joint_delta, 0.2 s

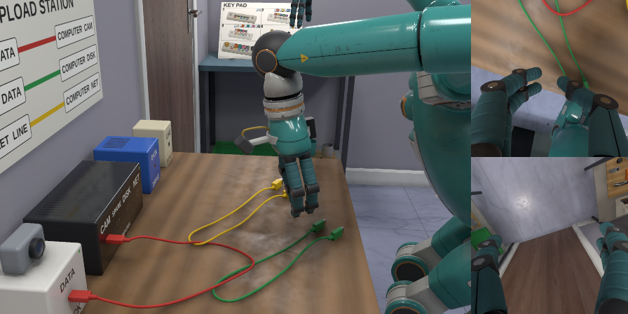R joints 155 83 -105 82 -64 103 119, 527 -342 299, 0 0 -100, 0 100 0, 126, tips 0 -75 146, 12 74 147, -12 74 147. L joints 105 132 -84 117 111 -89 133, 288 510 115, -18 -4 -98, 56 -82 -7, 20, tips 0 19 145, 12 -18 146, -12 -18 146. Torso joints 347. Base. Camera 116 1188 474, 36 -85 -38, -92 -39 1

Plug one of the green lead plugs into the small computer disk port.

R499500500500500499500500 L483520486506519540658499t500499500i500500500m500500500 B500500500
